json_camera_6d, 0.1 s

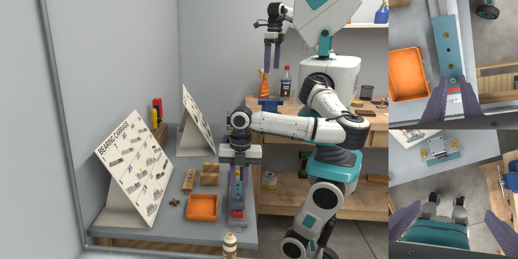R 368 -292 1462, 2 94 34, 52 -30 80, 128. L 143 208 999, 2 94 34, 99 3 -12, 23. Base. Camera 623, -2 -94 -34
{"right": {"position": [0.368, -0.292, 1.462], "rotation": [-0.851, -0.168, 0.497, 0.525, -0.300, 0.797], "gripper": 0.128}, "left": {"position": [0.143, 0.208, 0.999], "rotation": [0.127, -0.341, 0.932, 0.992, 0.029, -0.125], "gripper": 0.023}, "base": [0.000, 0.000, 0.000]}

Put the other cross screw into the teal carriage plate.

{"right": {"position": [0.368, -0.292, 1.462], "rotation": [-0.851, -0.168, 0.497, 0.525, -0.300, 0.797], "gripper": 0.128}, "left": {"position": [0.132, 0.187, 1.005], "rotation": [0.127, -0.340, 0.932, 0.992, 0.029, -0.124], "gripper": 0.023}, "base": [0.000, 0.000, 0.000]}
